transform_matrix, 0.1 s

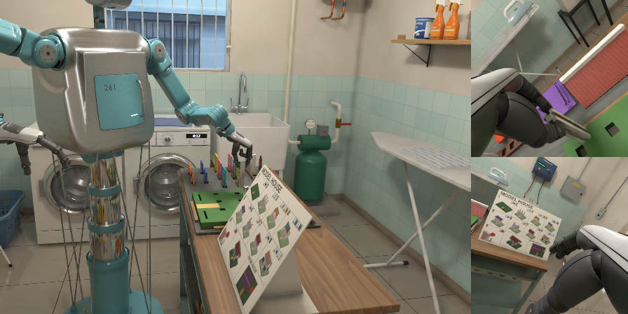R 337 -431 1129, 16 36 -92, 88 38 30, 96, tips 15 -12 123, 21 106 124, 4 106 125. L 431 336 977, 0 0 -100, -69 -72 0, 5, tips 16 -32 124, 15 -61 125, 7 -45 63. Base. Camera 1279 -980 1450, -53 80 -27, 83 56 4
right matrix: -0.457 0.876 0.155 0.337 0.851 0.380 0.363 -0.431 0.259 0.298 -0.919 1.129; gripper: 0.096; thumb: 0.015 -0.012 0.123; index: 0.021 0.106 0.124; middle: 0.004 0.106 0.125
left matrix: 0.724 -0.690 0.002 0.431 -0.690 -0.724 0.003 0.336 -0.001 -0.003 -1.000 0.977; gripper: 0.005; thumb: 0.016 -0.032 0.124; index: 0.015 -0.061 0.125; middle: 0.007 -0.045 0.063
base: 0.000 0.000 0.000

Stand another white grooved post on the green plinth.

right matrix: -0.458 0.875 0.156 0.337 0.851 0.380 0.364 -0.431 0.259 0.299 -0.918 1.129
left matrix: 0.723 -0.691 0.003 0.446 -0.691 -0.723 0.001 0.282 0.002 -0.002 -1.000 0.972; gripper: 0.000; thumb: 0.016 -0.041 0.122; index: 0.017 -0.053 0.123
